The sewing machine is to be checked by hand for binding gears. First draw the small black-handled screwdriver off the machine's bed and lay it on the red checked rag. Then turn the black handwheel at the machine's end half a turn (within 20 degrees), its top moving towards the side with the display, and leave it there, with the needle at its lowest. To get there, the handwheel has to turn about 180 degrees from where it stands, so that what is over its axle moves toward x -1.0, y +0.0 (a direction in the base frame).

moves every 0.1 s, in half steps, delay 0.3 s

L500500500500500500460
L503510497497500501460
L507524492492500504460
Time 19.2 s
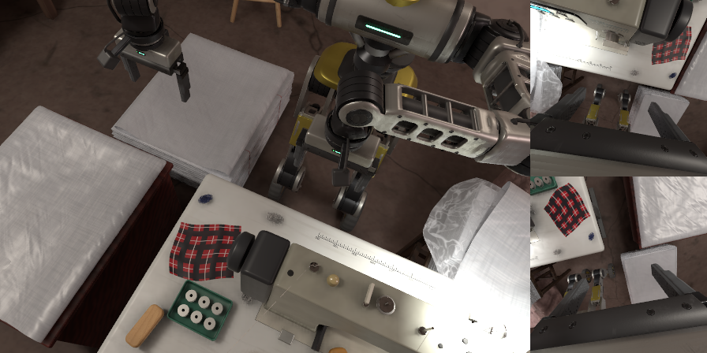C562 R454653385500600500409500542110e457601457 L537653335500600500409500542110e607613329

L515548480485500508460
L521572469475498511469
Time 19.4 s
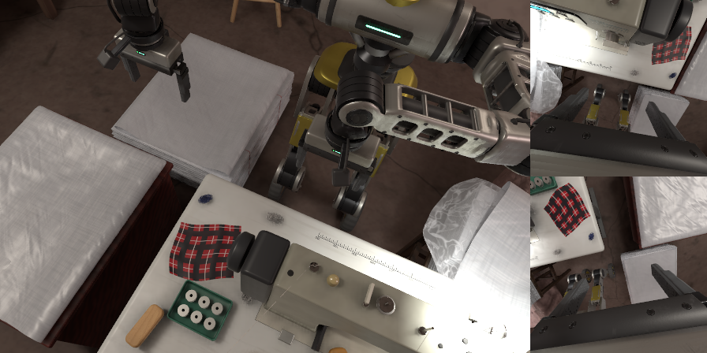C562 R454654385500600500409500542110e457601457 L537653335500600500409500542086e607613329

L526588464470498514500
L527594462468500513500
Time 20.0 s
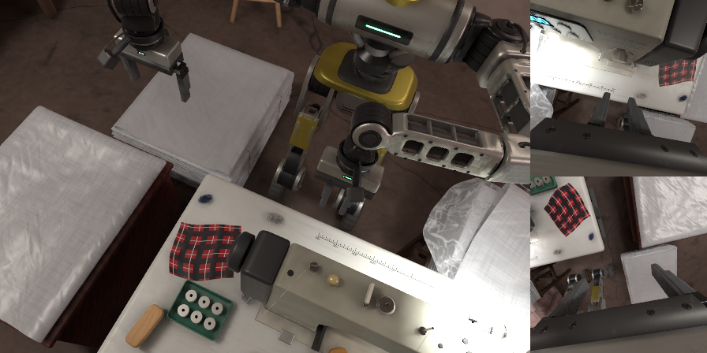C562 R454653385500600500409500542110e457601457 L544676326489596474409501542030e619622326

L529592463473500512500
L529592463473500512500
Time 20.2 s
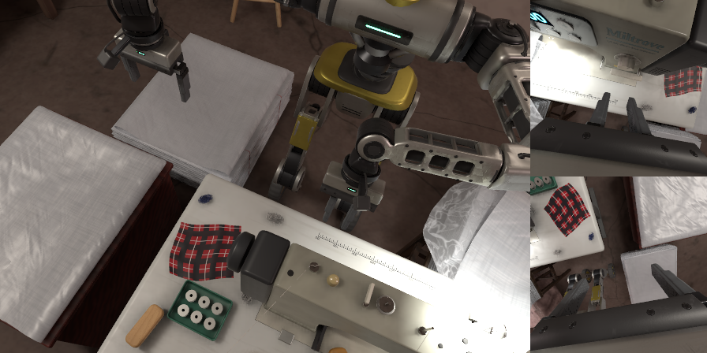C562 R454653385500600500409500542110e457601457 L547686322484592464409500541030e624627325

L529590463473500512500
L528588465475498513500
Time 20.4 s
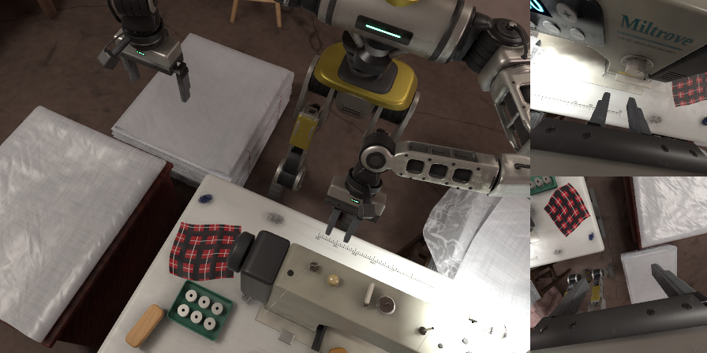C562 R454653385500600500409500542110e457601457 L550696318480587454409500541030e628632325

L524572470478498510500
L518550478484500505500
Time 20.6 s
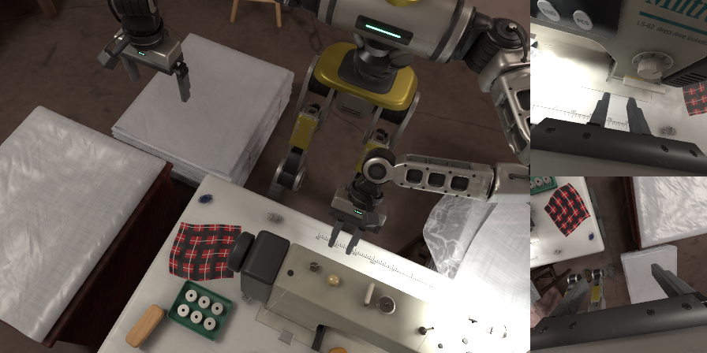C562 R454653385500600500409500542110e457601457 L552703315477583448409500540030e632638326

L508526488491500503500
L502510494
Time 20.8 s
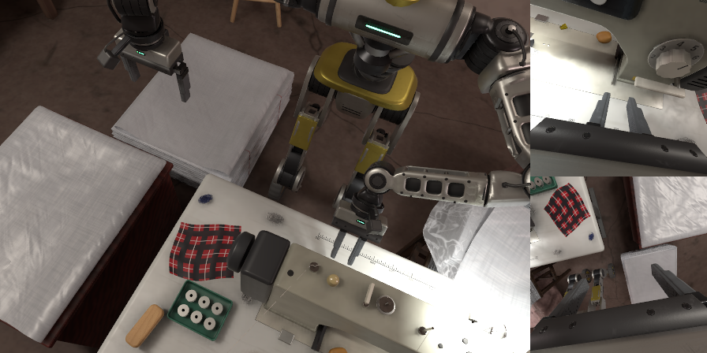C562 R454653385500600500409500542110e457601457 L556715311474575439408500540030e635644327

hold
hold
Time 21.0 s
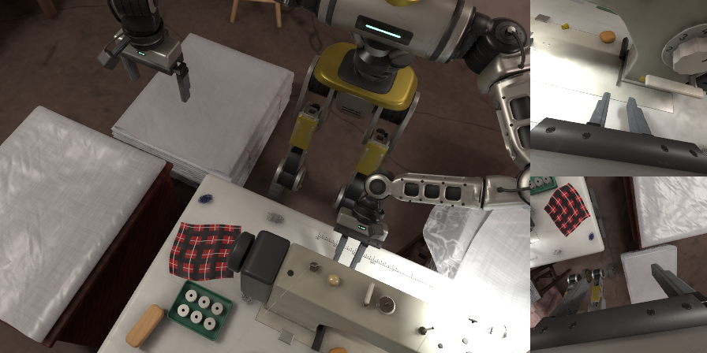C562 R454653385500600500409500542110e457601457 L558719309472571436408500540030e636649328

L500500500
L497506491
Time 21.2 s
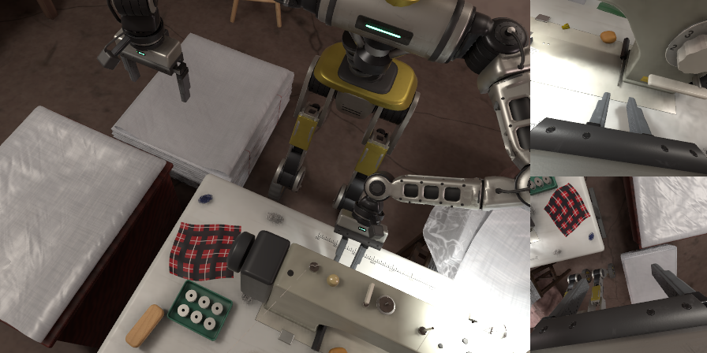C562 R454653385500600500409500542110e457601457 L558720308472571435408500540030e636650328

L494512481
L487522468
L484528459500502500500
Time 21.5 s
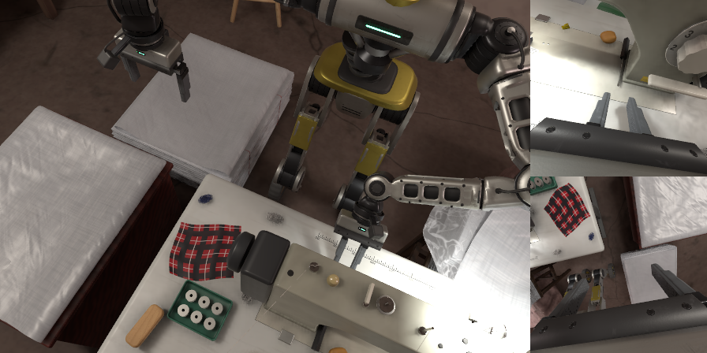C562 R454653385500600500409500542110e457601457 L558720308472571435408500540030e636650328

L484530459
L486526466
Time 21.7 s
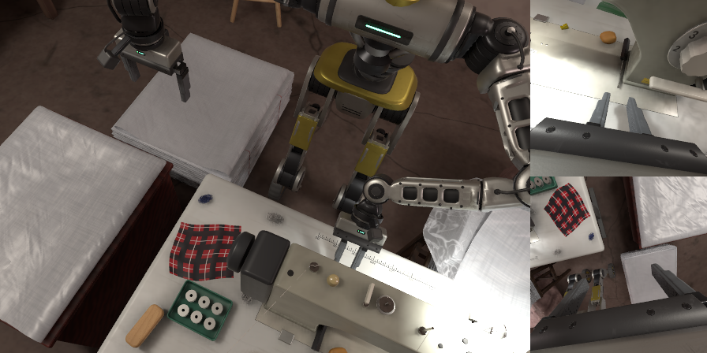C562 R454653385500600500409500542110e457601457 L557721307472571435408500540030e635650328

L491518476
L494510485
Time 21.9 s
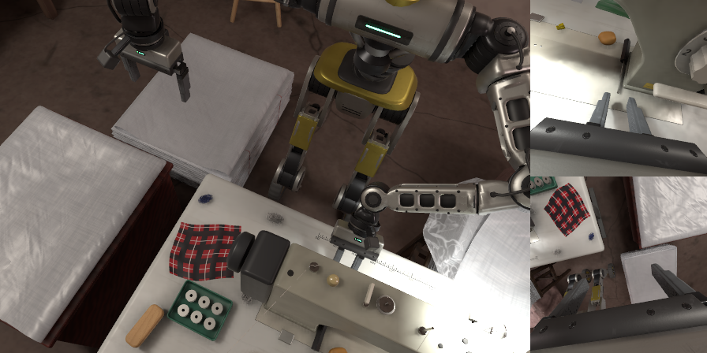C562 R454653385500600500409500542110e457601457 L555724302472571435408500540030e633651328

hold
hold
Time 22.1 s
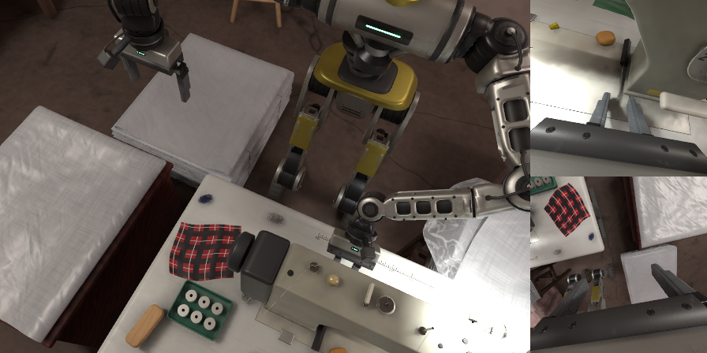C562 R454653385500600500409500542110e457601457 L554727299472571435409500540030e632652328

hold
L498500499500500500470
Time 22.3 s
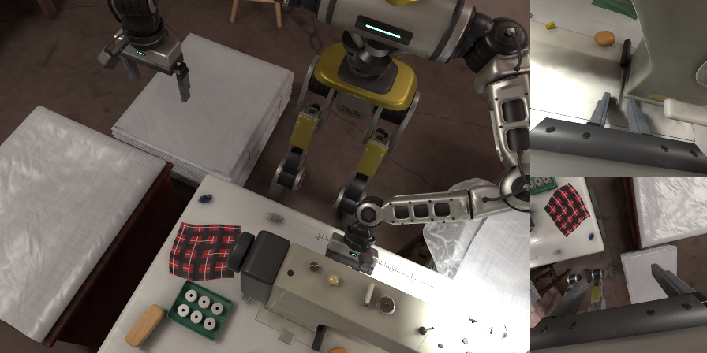C562 R454653385500600500409500542110e457601457 L553729296472571435409500540030e631653328

hold
hold
hold
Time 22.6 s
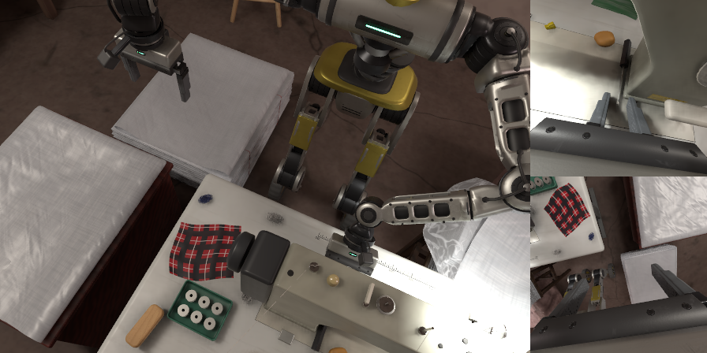C562 R454653385500600500409500542110e457601457 L553729296471571435409500541030e631653328

L503500505
L506496513
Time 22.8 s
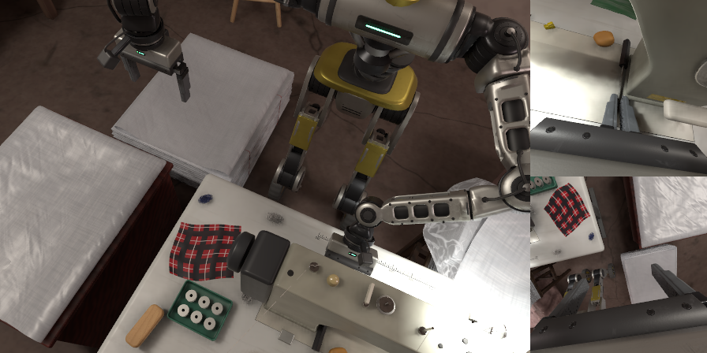C562 R454653385500600500409500542110e457601457 L553729296471571435409500541006e631653328

L515492532e504480495
L524488554e488446486
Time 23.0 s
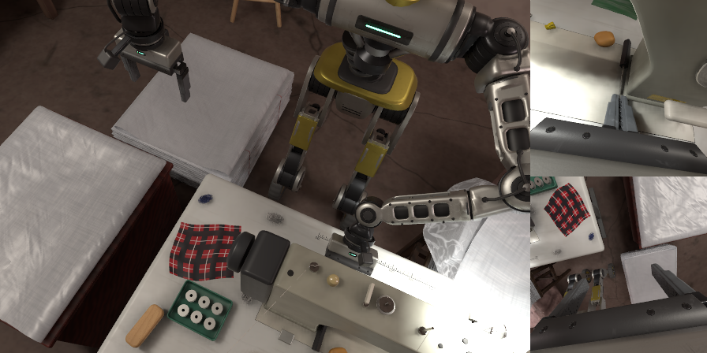C562 R454653385500600500409500542110e457601457 L553729296472571435409500540003e631653328

L531488573500498500500e464424482
L535488585500496500500e449432488
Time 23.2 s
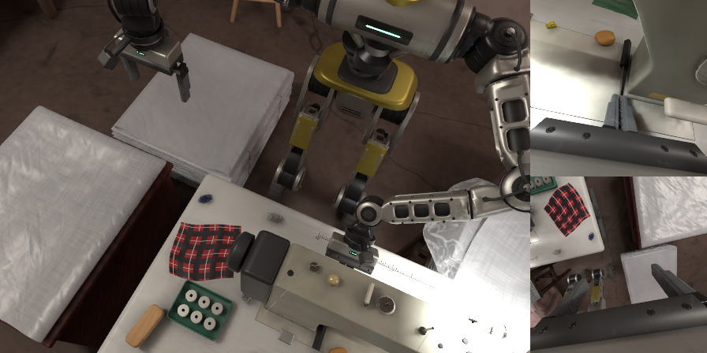C562 R454654385500600500409500542110e457601457 L554728297472571435409500540003e631653328

L530488588500488500500e449466496
L516490587500478500500e449506502
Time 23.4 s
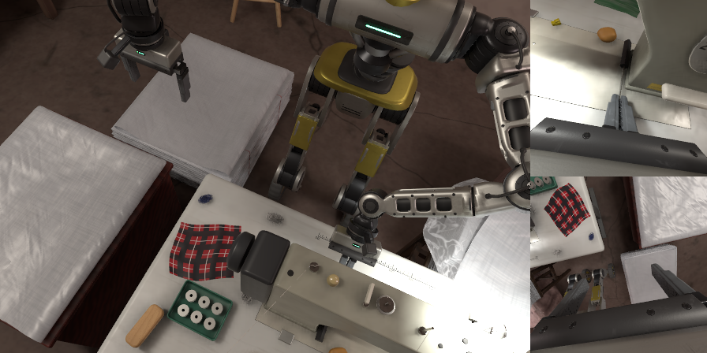C562 R454653385500600500409500542110e457601457 L555727301472571435408500540003e630648327

L505492575500474500500
L499494556500478500500
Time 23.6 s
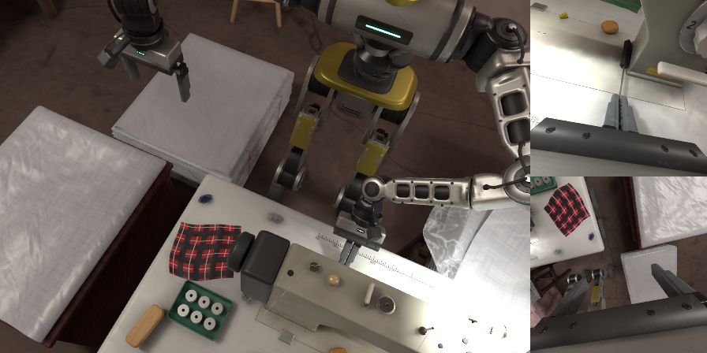C562 R453654385500600500409500542110e457601457 L560726312472571435408500539003e625640326

L500496534500486500500
hold
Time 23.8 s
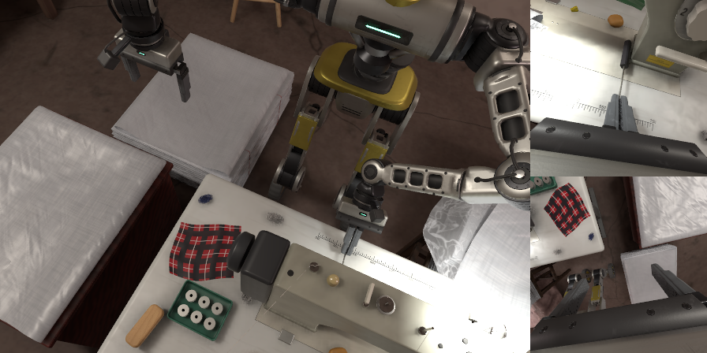C562 R454654385500600500409500542110e457602457 L562725321477571433405500532003e620640326

hold
hold
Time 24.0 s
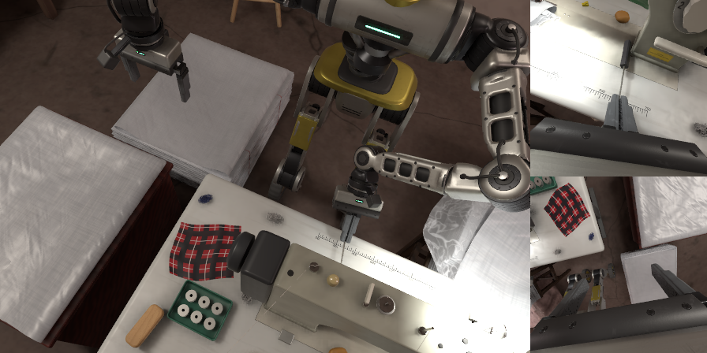C562 R454653385500600500409500542110e457602457 L562724327483571431403500524003e616644327

hold
L494496513501502503500
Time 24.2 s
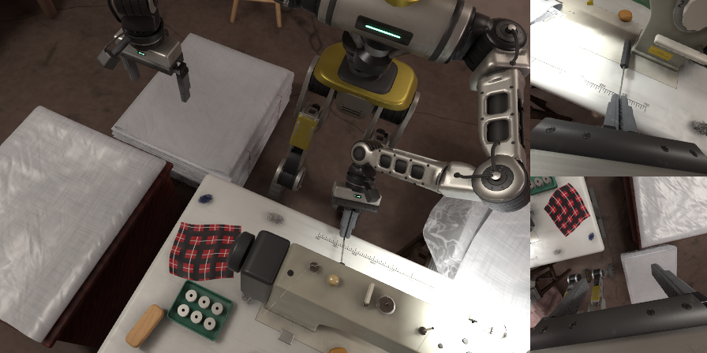C562 R454653385500600500409500542110e457602457 L562724329485571431402500522003e615645327

L488492532503504505500
L479486558503506511500
L469482576503508516500
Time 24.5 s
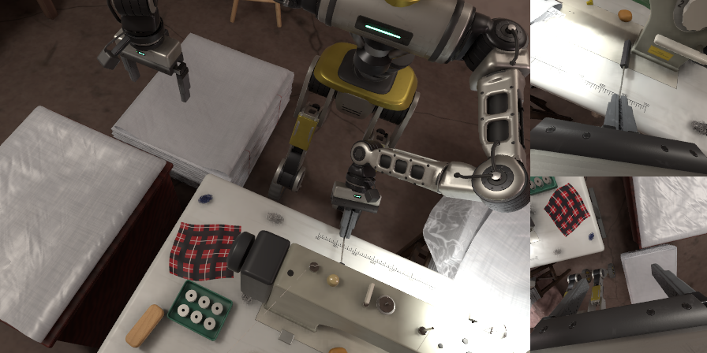C562 R454653385500600500409500542110e457602457 L562724329485571431402500522003e615645327

L456480583505512516500
L442480574505518516500
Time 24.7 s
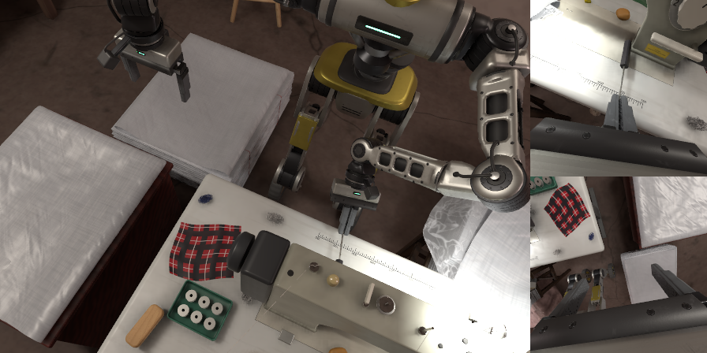C562 R454653385500600500409500542110e457602457 L560723332482571432403498523003e614645327

L423486555504524514500
L407490533505530512500
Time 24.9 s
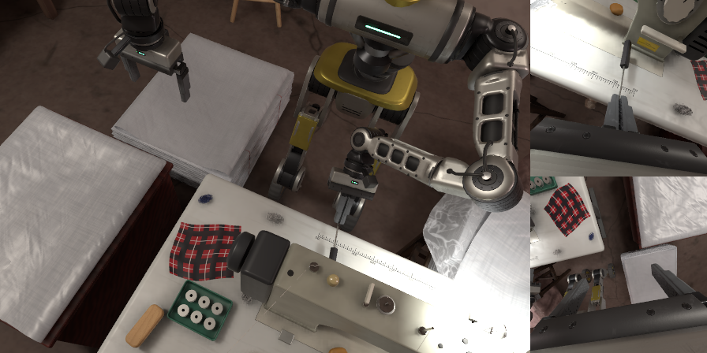C562 R454653385500600500409500542110e457602457 L558722338478571433403494525003e610647328

L401492514504532508500
L399496501501532503500
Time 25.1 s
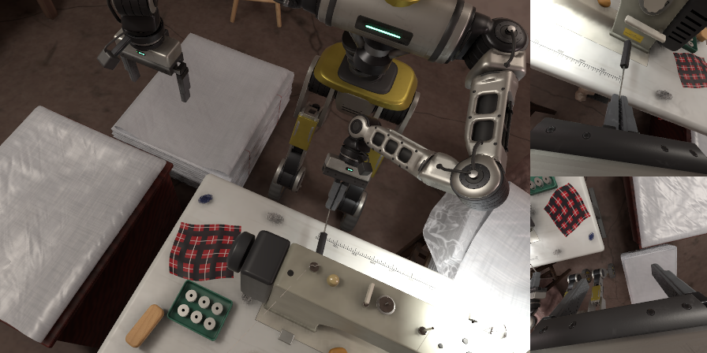C562 R454653385500600500409500542110e457602457 L553719347471570435405487529003e606649330

L400502484497528497500
L401506468494524492500
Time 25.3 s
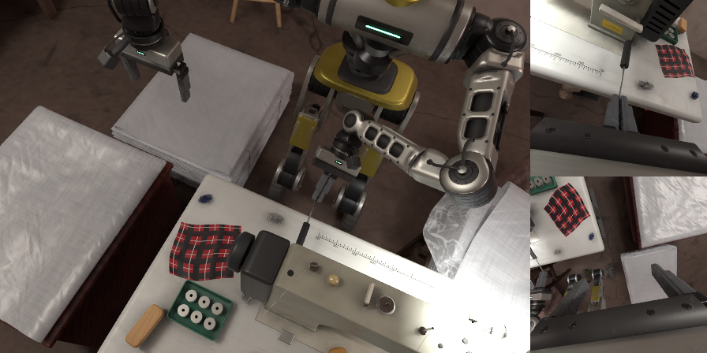C562 R454653385500600500409500542110e457602457 L542718352459570441411481541003e601648331

L402506460494524487500
L401506455492522487500
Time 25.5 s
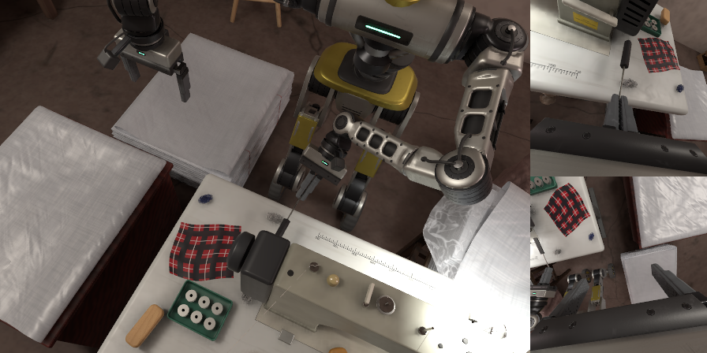C562 R454653385500600500409500542110e457602457 L531717352451569447416480551003e598646332

L401508455492522487500
L403510456491522489500
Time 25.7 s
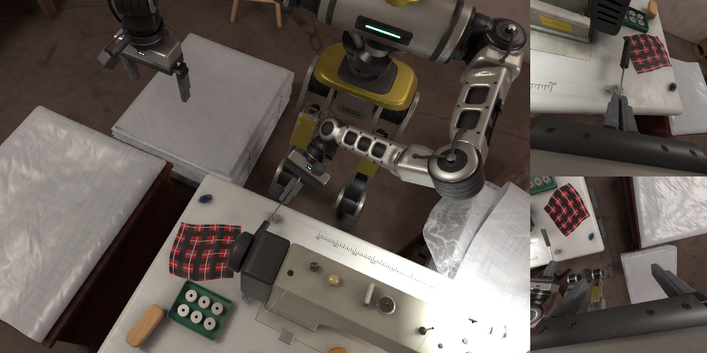C562 R454653385500600500409500542110e457602457 L520718349449570450421484558003e593644333

L416514460493520489500
L431520467494514492500e464522533
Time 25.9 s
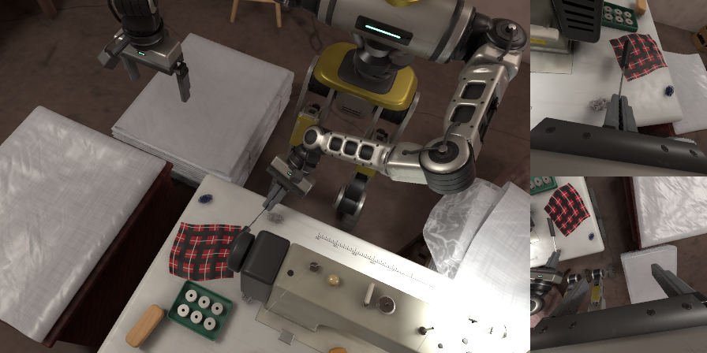C562 R454653385500600500409500542110e457602457 L510719345448571452425489565003e588641336

L454526474496508494500e481538525
L474530483497504497500e489540520
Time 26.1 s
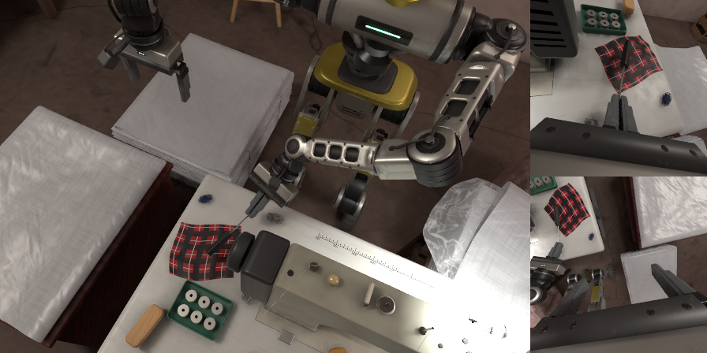C562 R454653385500600500409500542110e457602457 L499720340448572454430495572003e582641339

L489526490
L497518497
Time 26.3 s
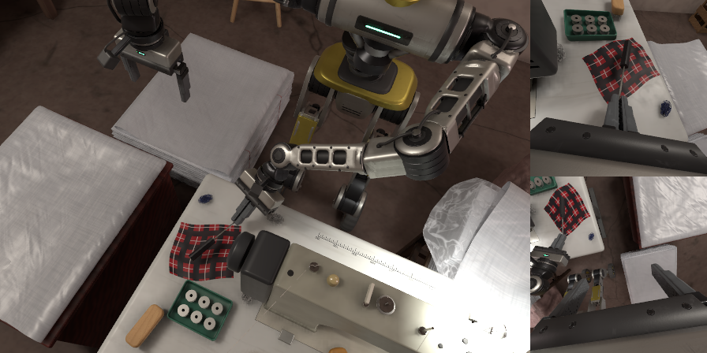C562 R454653385500600500409500542110e457602457 L491722337448573456434498575003e578643343

L501508498500500500500
hold
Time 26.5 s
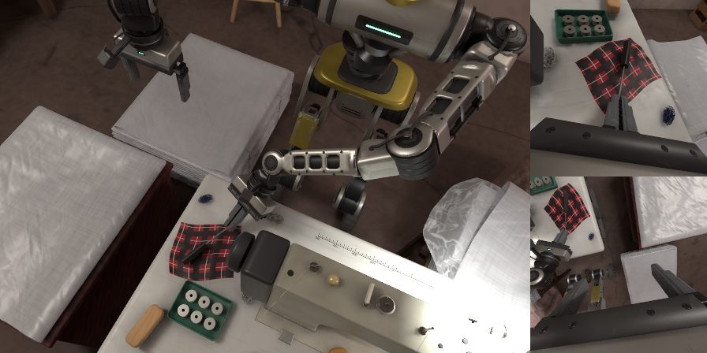C562 R454653385500600500409500542110e457601457 L488725335448573456436500577003e577647345

L501502498
hold
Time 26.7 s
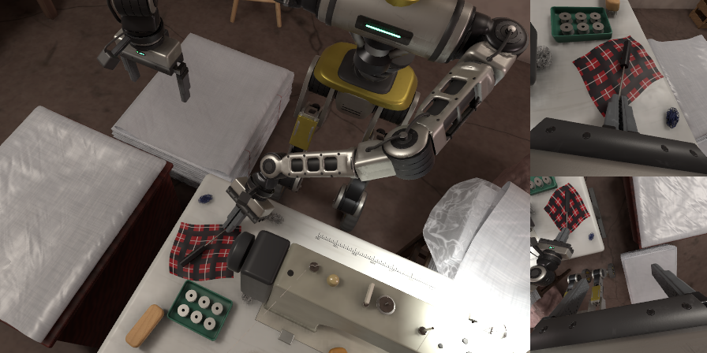C562 R453654385500600500409500542110e457601457 L487727334448573456436500577003e576649346

R502500501 L500502500500500500540
R508506501497506495500 L502500501500500500540
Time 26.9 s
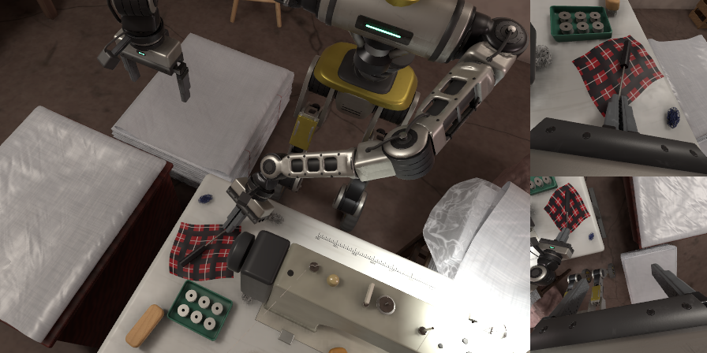C562 R454653385500600500409500542110e457601457 L487727334447573456436500577003e576649346

R518514504493512489500 L502498501500500500540
R535526507487522481500 L502490501500500500540
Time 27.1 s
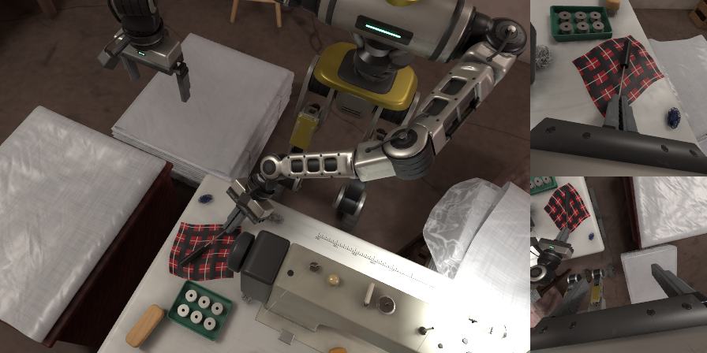C562 R454653385500600500409500542110e457601457 L487727334448573456436500577003e576649346

R551536510484532472500 L505478504500500500540
R559542513480540466500 L513462511500500500528
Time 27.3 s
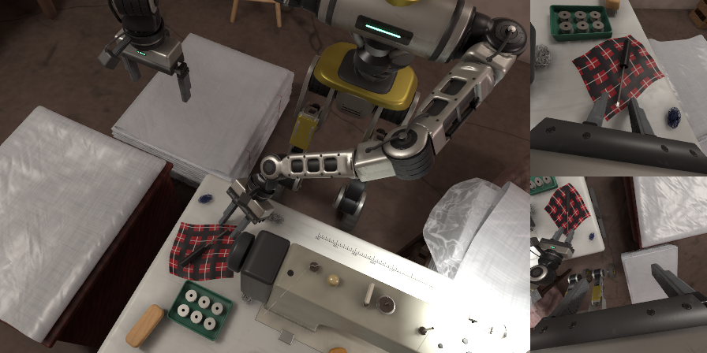C562 R454654385501600500410501544110e457602457 L488727334447573456436500577043e576649346

R563544512478542463500 L522448518
R565544508479542462500 L535448528
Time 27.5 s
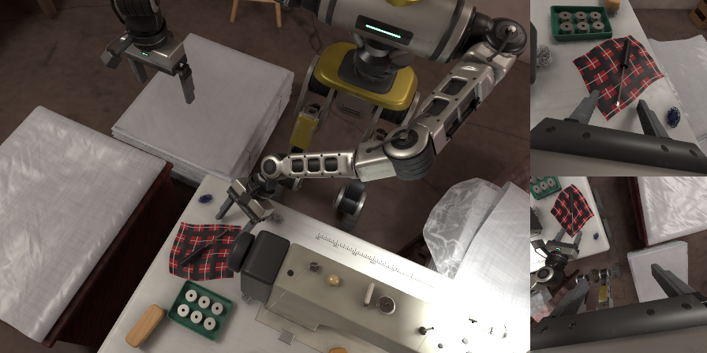C562 R458656386507600495414509550110e456606461 L488727334447573456436500577081e577649346

R560542496481542462500 L548454539
R549538472489540463500 L562464548
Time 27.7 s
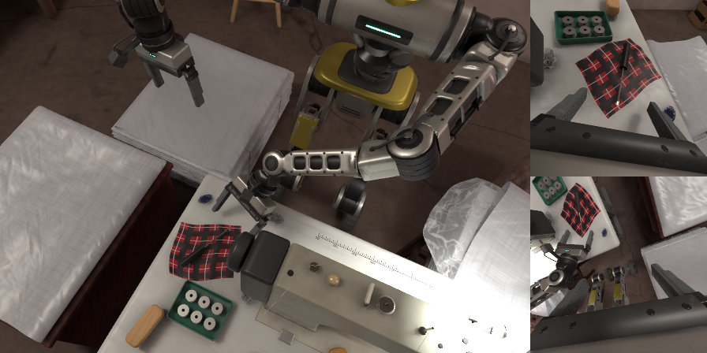C562 R464661387518597486424523561110e455614467 L489723335447573456436500577109e578646344

R538530447497534465500 L569470554
R523524430504528470500e485400457 L564478548
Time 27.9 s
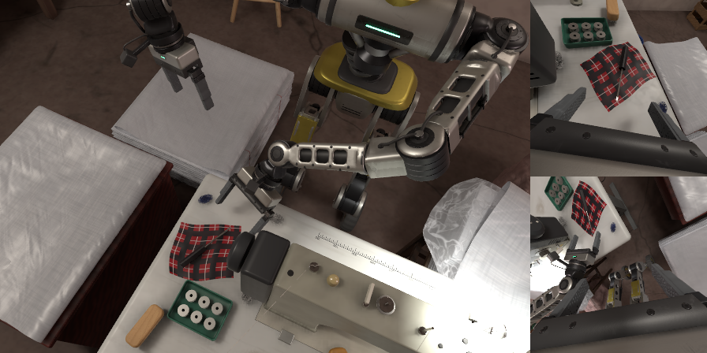C562 R471666388528592474438538569110e455629473 L493717338447573456436500577109e580641341

R512518418507522473500e484376421 L554482541
R508516406509522471500e488392395 L543486535
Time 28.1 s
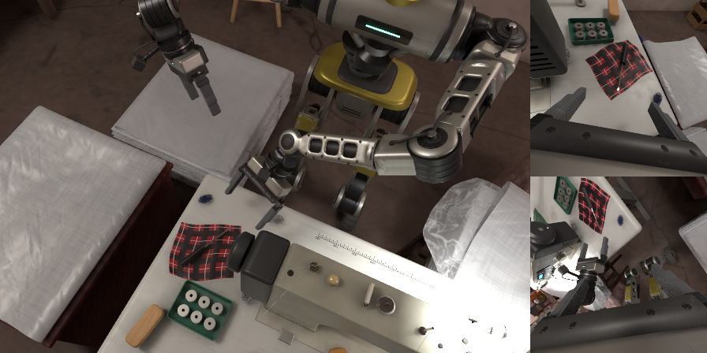C562 R476670386536586465455549575110e456637475 L499713343447573456436500577109e584637338

R508518391512524470500e493426374 L534488526
R508520379512524468500 L522492518
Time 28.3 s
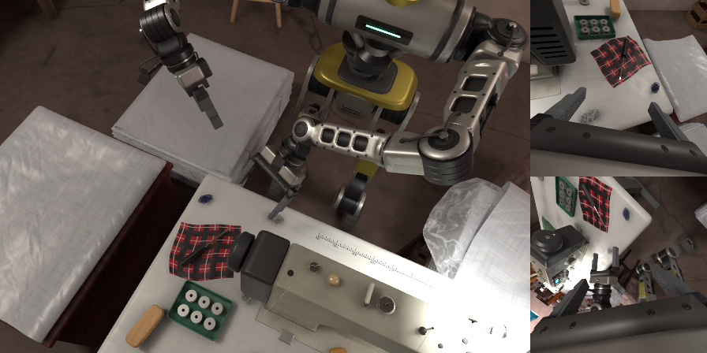C562 R479672379542582462469552579110e454627472 L506710349447573456436500577109e586635336

R512520373511526466500 L510496508
R512520373512526464500
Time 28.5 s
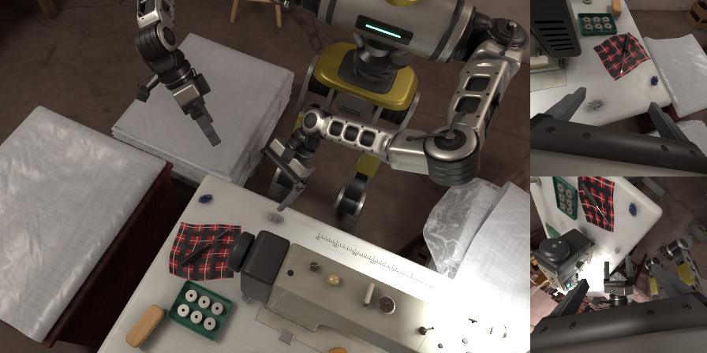C562 R480674372546580462478552582110e453615461 L510709352447573456436500577109e588634335

R511516396509522471500
R508508442505512485500
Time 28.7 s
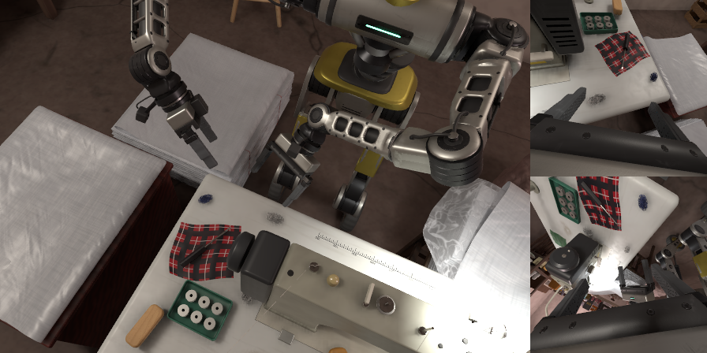C562 R481676357553575461495549587110e453611446 L514707355447573456436500577109e588633335

hold
hold
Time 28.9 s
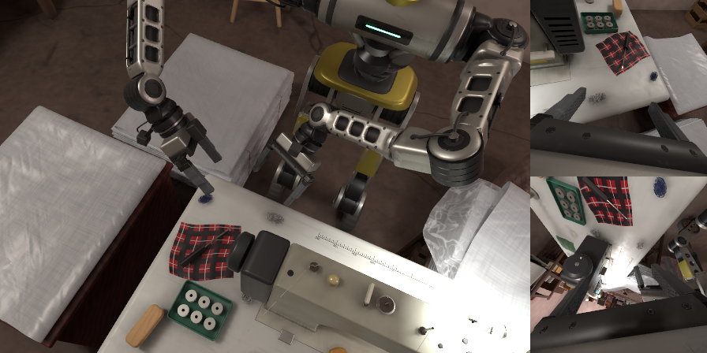C562 R482678347557571459507545589110e454613433 L514707355447573456436500577109e589633335

hold
R501500498
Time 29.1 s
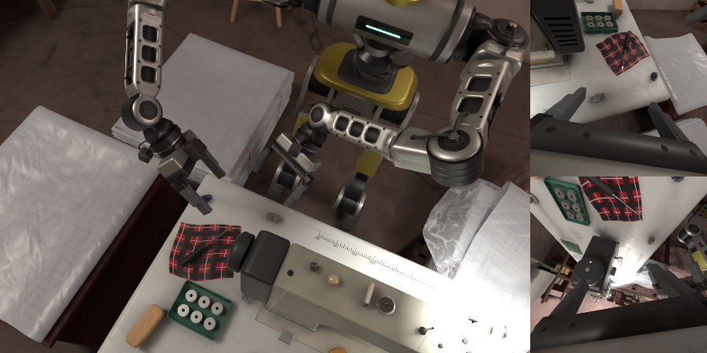C562 R483680337561567458517541590110e455614426 L514707355447573456436500577109e589633335

R498498499
R492496504499500502500
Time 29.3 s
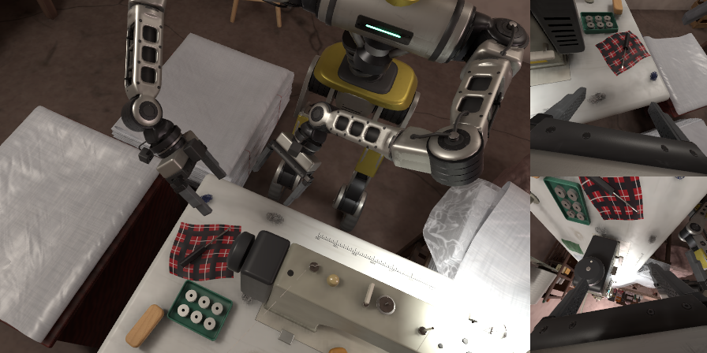C562 R484680337561567458518541590110e455615426 L514707355447573456436500577109e589633335

R482494511501502504500
R471490518500506506500
R460486525502508507500
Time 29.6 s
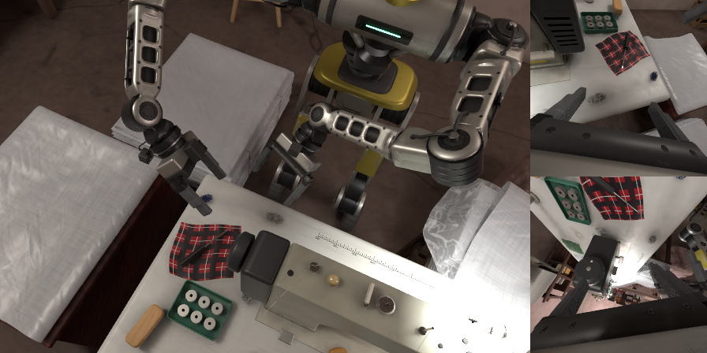C562 R484679336561567457518541590110e455615426 L514707355447573456436500577109e589633335

R450484530503510509500
R444482536503512509500
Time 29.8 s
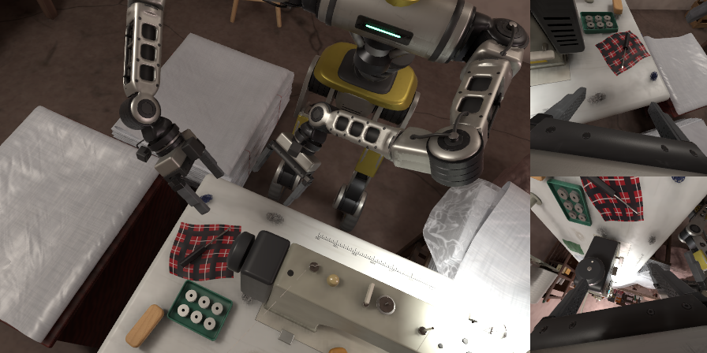C562 R482679337560568457518541589110e454614427 L514707355447573456436500577109e589633335

R442480544503514509500
R437480551503516509500
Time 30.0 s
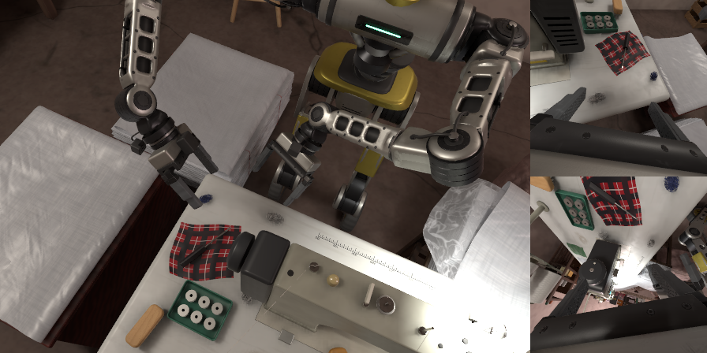C562 R478677340557569456519541589110e454613431 L514707355447573456436500577109e589633335

R438482555503518509500
R441484559503518509500
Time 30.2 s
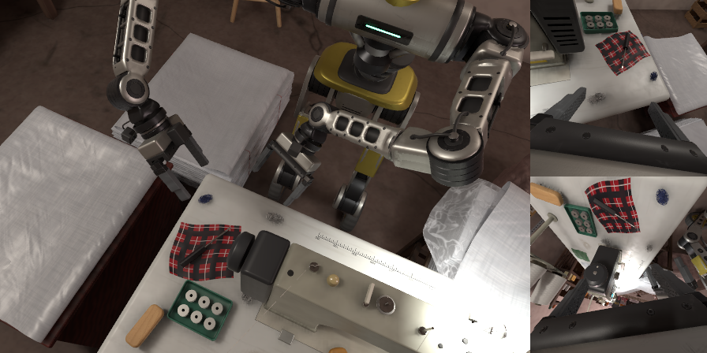C562 R472675344552572454522541589110e454611436 L514707355447573456436500577109e589633335

R447488560502518507500e501520576
R454494559501520504500
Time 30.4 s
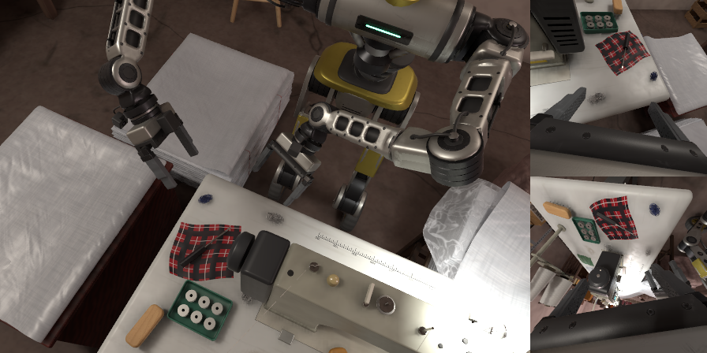C562 R465673349547574452526541588110e453610443 L514707355447573456436500577109e589633335

R464500553501520503500
R474504546499518502500
